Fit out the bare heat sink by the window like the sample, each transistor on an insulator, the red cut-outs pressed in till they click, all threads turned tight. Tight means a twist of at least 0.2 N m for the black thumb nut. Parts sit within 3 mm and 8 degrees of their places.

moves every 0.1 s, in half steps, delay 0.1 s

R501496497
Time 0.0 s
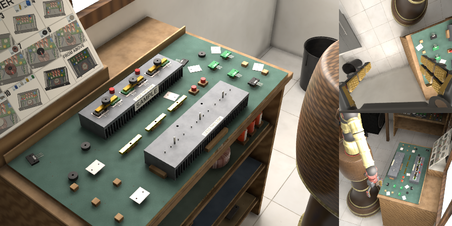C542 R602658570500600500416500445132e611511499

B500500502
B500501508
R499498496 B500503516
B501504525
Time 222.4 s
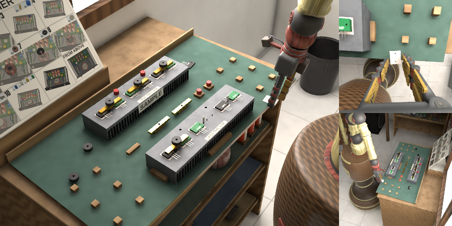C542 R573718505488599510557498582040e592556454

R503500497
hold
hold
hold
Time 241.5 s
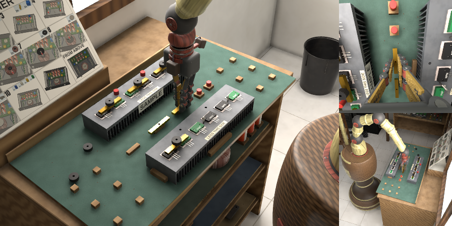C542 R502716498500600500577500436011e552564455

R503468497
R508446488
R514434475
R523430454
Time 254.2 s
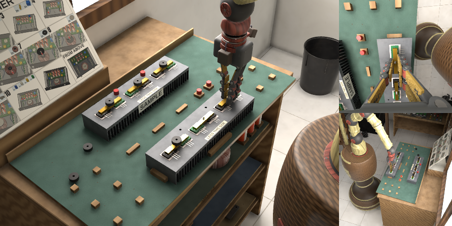C542 R535704492499600500577500436013e575550445

hold
hold
R500484500
R497468497500500500515
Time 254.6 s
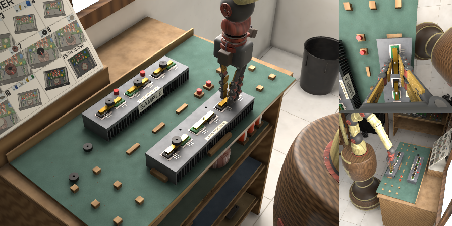C542 R535702492499600500576501436018e575549444

R482448492
R464438484500498500500
R438440479500496500500
R418450472500496500500
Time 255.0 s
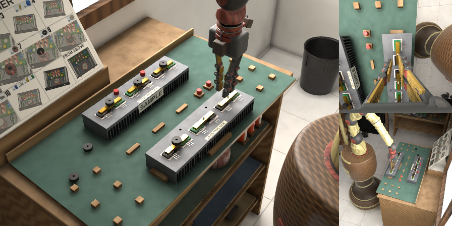C542 R528692489499600500577501437019e576545438

R406462468498496501500
R403470467498494501500
R403480467498494501500
R403484465498494501500
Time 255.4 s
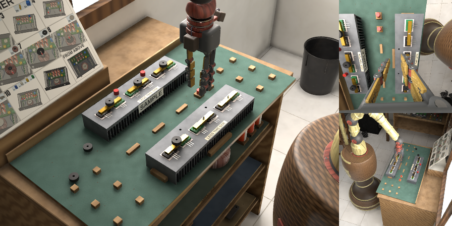C542 R508686483500600500580500439033e569546436

R402492463
R400494464499496503500
R400502464499494503500
R401504466499494503500
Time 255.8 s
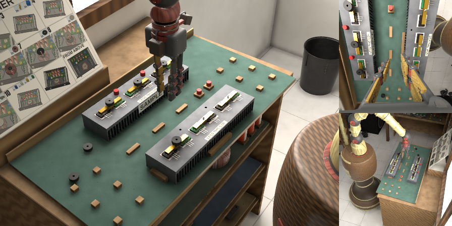C542 R487686476500600500582500442033e558549436

R401510466499494503500
R403512465
R404520465501496502500
R405524466501496502500
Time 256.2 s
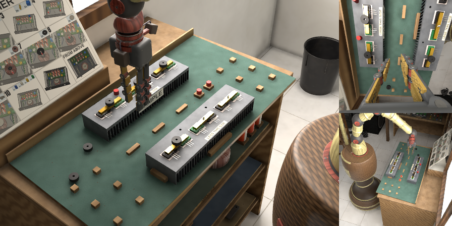C542 R467689469501600500583499445033e544556436

R405532466499494503500
R408540469499494503500
R415550471
R423558472501496502500
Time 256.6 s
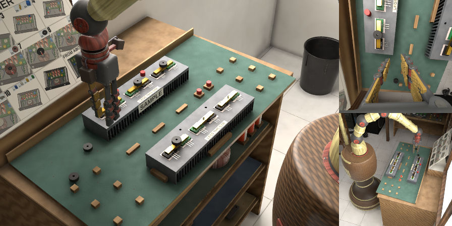C542 R446699462501600500585499448033e529567435

R442566478
R462566485
R483554494500498504500
R495534498
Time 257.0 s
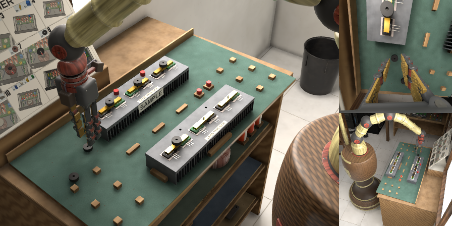C542 R438711459500600500586499450033e520578435

R502516499
hold
hold
hold
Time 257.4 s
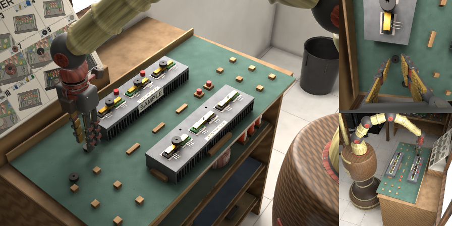C542 R438713459499600500586500450033e519579436

R502502499
R502508499
R502514499
R502516499
R502514499
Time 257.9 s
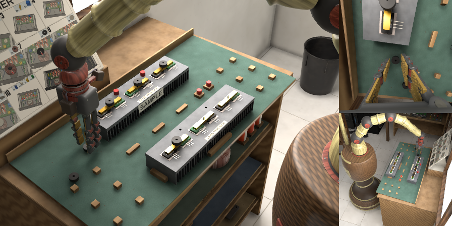C542 R438715459500600500586500450033e518581436

R504508499
hold
hold
R502496499
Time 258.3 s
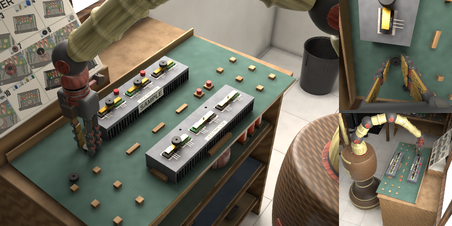C542 R438718459499600500586500450033e518582436

R502496499500502500468
hold
R502496499500500500500
hold
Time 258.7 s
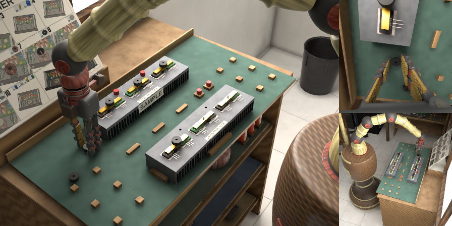C542 R438718459500600500586500449033e518582436

hold
hold
hold
hold
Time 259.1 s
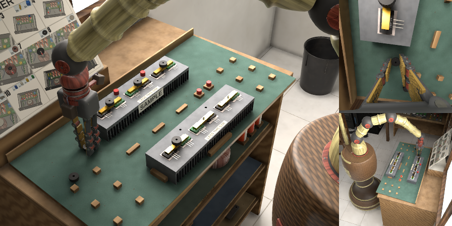C542 R438718459500600499586500449023e517582436

hold
hold
hold
hold
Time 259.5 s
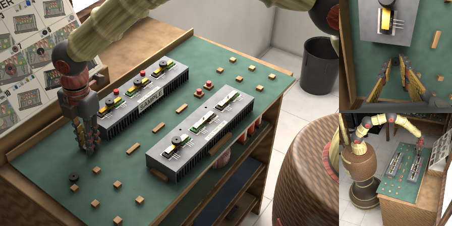C542 R438718459500600499586500449023e517582436

R502482499
R504464499
R513442499500496500500
R529430502500490500500
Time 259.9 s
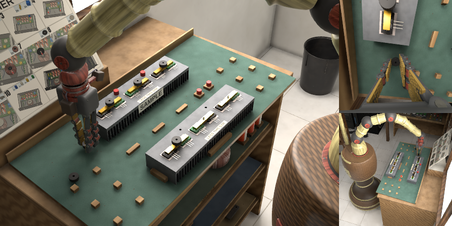C542 R438712459500600500587500450023e520578436

R552428505500478500500
R572438508500468500500
R584454510499464498500
R584464512499464498500
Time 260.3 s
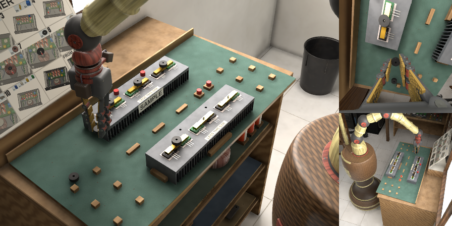C542 R453699461499600499596501471023e531566435

R585474509501462497500
R585478509501462497500
R585480509501462497500
R585482509499464498500
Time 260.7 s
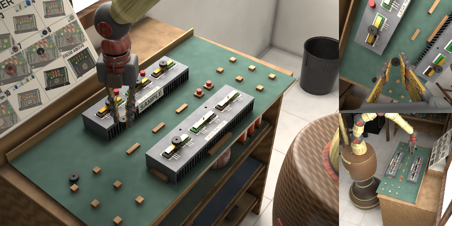C542 R468696463500600500600500494023e543558434

R584486510500464500500
R584488510500464500500
R585492509499462498500
R585492509499462498500
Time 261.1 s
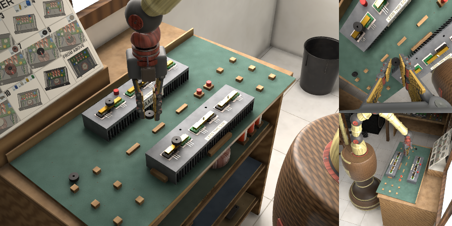C542 R485694466499600499598501520023e554552434

R585494509501464497500
R585496509502464499500
R583500508502462499500
R583502508500464500500
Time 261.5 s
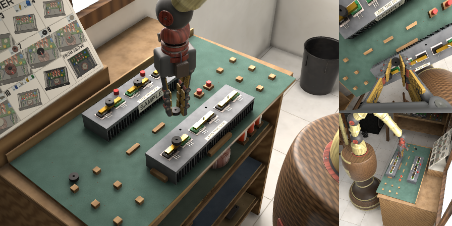C542 R503694468499600500588501548023e564548433

R576508509499468498500
R566510509499472498500
R547512505502478499500
R530514501502486499500
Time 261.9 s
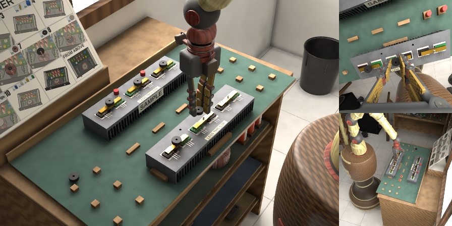C542 R514696470500600499579501562023e570546433

R514508499
R506502500
hold
hold
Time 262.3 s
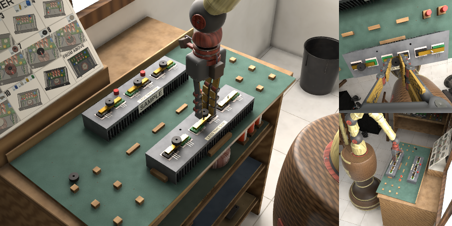C542 R516698470500600500577500564023e570547433

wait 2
R501500497
R502504499
R502508499
R502508499
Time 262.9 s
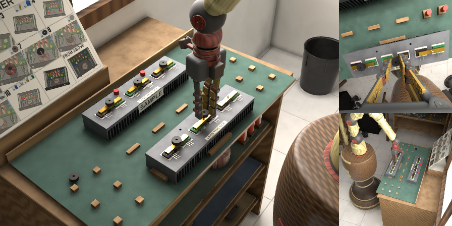C542 R516699470500600500577500563023e569547433

R504506499
R504504499
R504502499
R502502499
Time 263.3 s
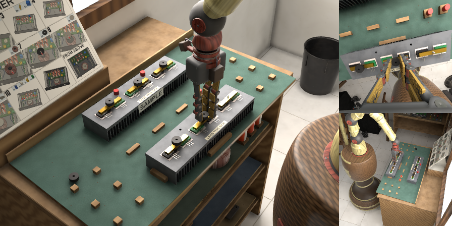C542 R516700470500600500577500563023e569548434

hold
hold
R502498499500516500500
R502498499500534500500
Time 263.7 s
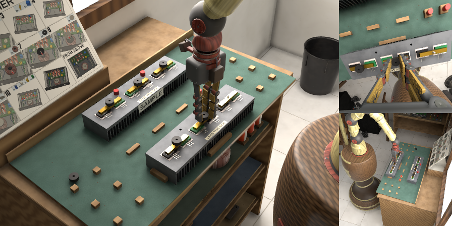C542 R516700470500600500579500561023e568548434

R502498499500554500500
R502498499500570500500
R502498499500590500500
R502498499502606499500
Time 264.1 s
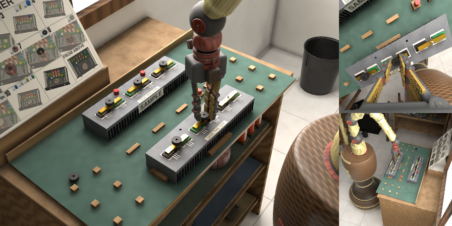C542 R516700470500600500596500526023e569548434

R502498499502616499500
R502498499500618500500
R502498499500618500500
R502498499499618498500
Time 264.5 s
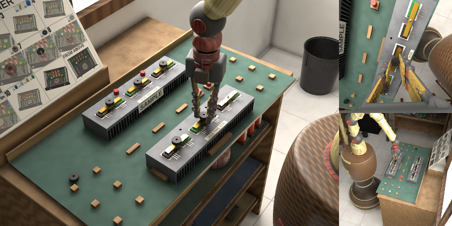C542 R516700470500600500586500449023e569548434

R502498499499618498500
R502498499500618500500
R501498497500618500500
R501498497500618500500
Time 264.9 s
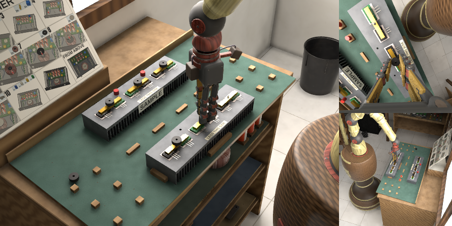C542 R516700470500600500521500402023e568548434

R501498497500618500500
R502498499500616500500
R502498499500616500500
R502498499501618497500
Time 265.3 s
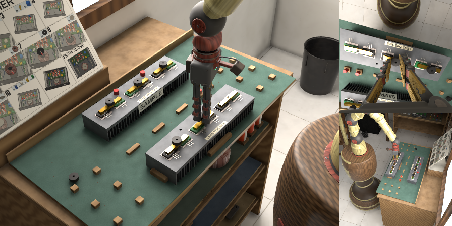C542 R516700470500600499435500424023e568548434

R501498497501618497500
R501498497502618499500
R501498497502618499500
R502498499500618500500
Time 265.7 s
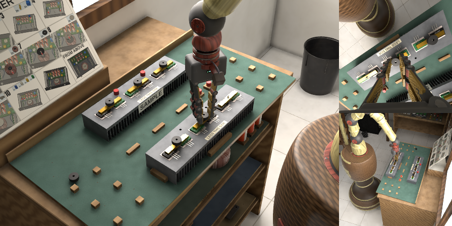C542 R516700470501600499400501496023e568548434

R502498499500618500500
R502498499502618499500
R502498499502618499500
R502498499502616499500
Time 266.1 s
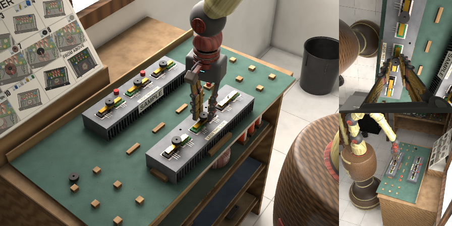C542 R516700470500600499423501563023e568548434

R502498499500618500500
R502498499500618500510
R502498499502618499508
R502498499501610497500
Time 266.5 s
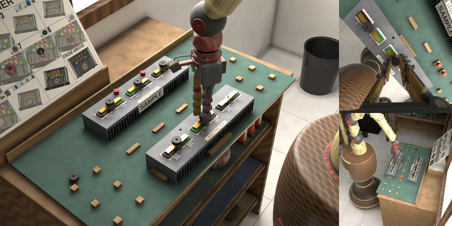C542 R516700470500600499504501600024e568548434

R502498499500572500500
R501496497500530500500
hold
hold
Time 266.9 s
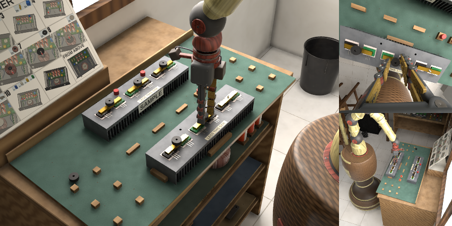C542 R516701470500600500536500593031e568548434

hold
hold
hold
R502498499500454500500
R504498499499408503500
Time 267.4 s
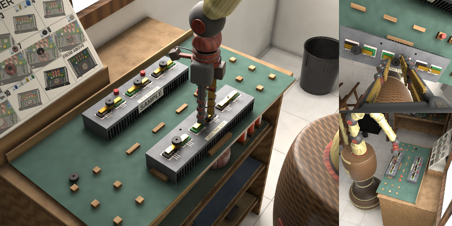C542 R516701470501600500516500599031e568548434

R504496499499384503500
R504496499500382500500
R502496499500382500500
R502498499500382500500
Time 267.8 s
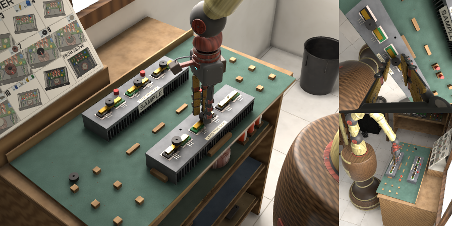C542 R516701470501600499447501585031e568548434

R502498499499382503500
R504496499498382501500
R504496500500382500500
R503496501500382500500
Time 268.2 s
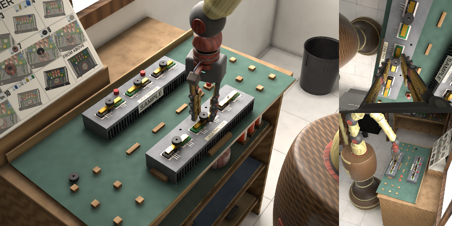C542 R516700470501600499402501519031e568548434

R502498499498382501500
R501496497498382501500
R502498499499382503500
R502496499501382502500
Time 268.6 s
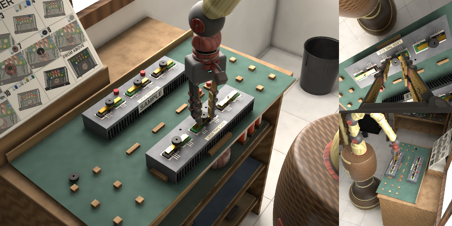C542 R516701470501600499420500440031e568548435

R502498499501382502500
R502496499500382500500
R504498499500384500500
R502496499500382500500
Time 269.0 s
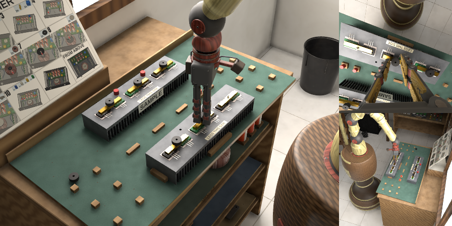C542 R516701470501600500489500401031e568548435

R501498497498382501500
R502496499498382501500
R502496499499382503500
R502496499501382502500
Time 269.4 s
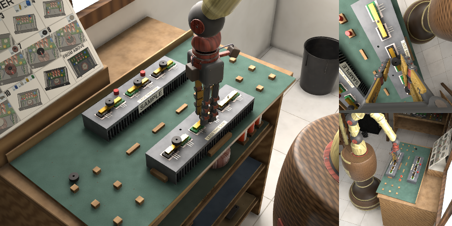C542 R516700470500600499573499432031e568548435

R503498497501382502500
R503498497500382500500
R502496499500382500500
R500496500498382501500
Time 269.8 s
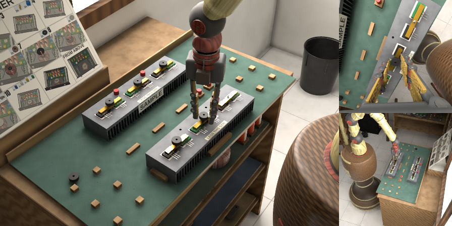C542 R516701470501600500600499508031e568548434

R502496499499382503500
R504498499499392503469
R504496499501432502500
R502496499500484500500
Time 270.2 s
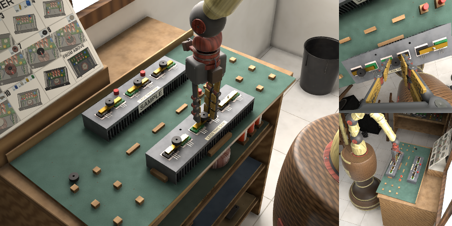C542 R516701470500600499578500562031e568548434

R502496499500546500500
R502498499500590500500
R504498499502612499500
R502498499502618499500
